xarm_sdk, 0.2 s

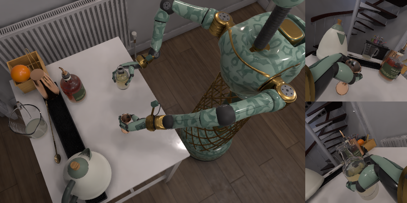R 522 -240 93, 72 65 -26, 67 -74 -1, 41, tips 12 14 103, 17 66 104, 3 68 105. L 591 -75 117, 27 -86 -44, -96 -30 0, 0, tips 12 -33 103, 18 -48 104, 4 -44 104. Camera 679 300 1084, -22 -36 -91, -88 48 2
right.set_servo_cartesian([521.7, -240.1, 93.1, -178.7, -74.9, 40.8])
right.set_gripper_position(428)
right.move_thumb(12.2, 14.0, 103.5)
right.move_index(17.2, 66.2, 104.3)
right.move_middle(3.3, 68.2, 104.8)
left.set_servo_cartesian([590.7, -74.6, 117.0, -179.7, -64.0, -73.1])
left.set_gripper_position(3)
left.move_thumb(12.4, -32.7, 103.3)
left.move_index(18.0, -47.5, 104.2)
left.move_middle(3.7, -43.6, 104.0)

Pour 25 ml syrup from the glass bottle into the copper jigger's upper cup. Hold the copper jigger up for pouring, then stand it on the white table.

right.set_servo_cartesian([520.8, -238.9, 108.0, -179.0, -74.9, 41.3])
right.set_gripper_position(274)
right.move_thumb(16.4, 49.6, 91.1)
right.move_index(17.0, 41.9, 99.1)
right.move_middle(3.6, 53.8, 101.0)
left.set_servo_cartesian([590.1, -74.8, 132.1, -179.7, -63.9, -73.1])
left.set_gripper_position(0)
left.move_thumb(13.5, -38.8, 101.3)
left.move_index(17.6, -43.6, 103.1)
left.move_middle(3.7, -42.7, 103.4)
